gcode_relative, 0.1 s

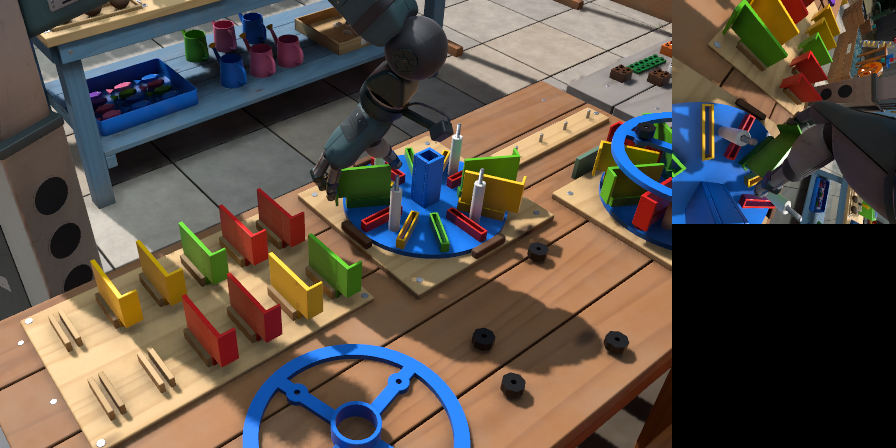R 124 -554 69, 46 5 -88, -68 66 -32, 88, tips 15 -5 125, 21 100 126, 4 97 126. Base. Camera -623 -960 680, 66 40 -64, 52 -85 0

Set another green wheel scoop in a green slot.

G91 G1 X0.0 Y0.0 Z0.0 A0.0 B0.0 C0.0 S91.7
M100 (thumb) 0.2 -1.6 -1.0
M100 (index) -0.1 1.3 -0.1
M100 (middle) 0.0 2.2 0.0
